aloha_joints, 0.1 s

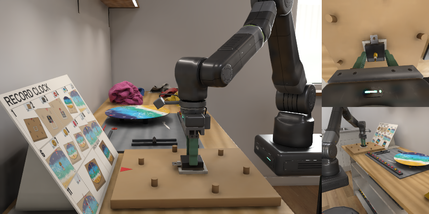R joints -46 46 70 0 64 46, 506 375 60, 0 0 -100, 0 -100 0, 55. Torso joints 413. Base. Camera 607 1142 344, -2 -98 -19, -100 3 0
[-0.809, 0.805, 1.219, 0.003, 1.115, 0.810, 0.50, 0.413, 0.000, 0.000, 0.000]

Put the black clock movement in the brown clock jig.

[-0.809, 0.814, 1.229, 0.003, 1.095, 0.810, 0.41, 0.413, 0.000, 0.000, 0.000]
